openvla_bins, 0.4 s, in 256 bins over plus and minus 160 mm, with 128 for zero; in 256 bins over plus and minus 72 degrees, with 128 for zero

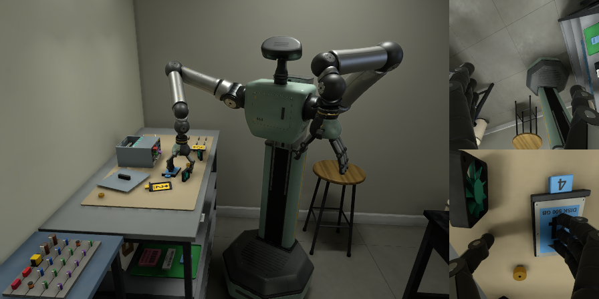R -226 100 1527, -8 92 39, -98 -14 14, 86, tips 0 -52 145, 23 52 147, 0 52 146, -23 52 146. L 304 37 936, -2 92 39, -84 -23 50, 126, tips 0 76 145, 23 -74 147, 0 -74 147, -23 -74 147. Base. Camera 718, 2 -92 -39

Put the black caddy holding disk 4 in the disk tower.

114 79 98 128 130 129 169 128 128 128 128 130 127 128 130 127 128 129 127 127 127 129 128 128 128 255 128 128 128 128 128 128 128 128 128 128 128 128 128 128 128
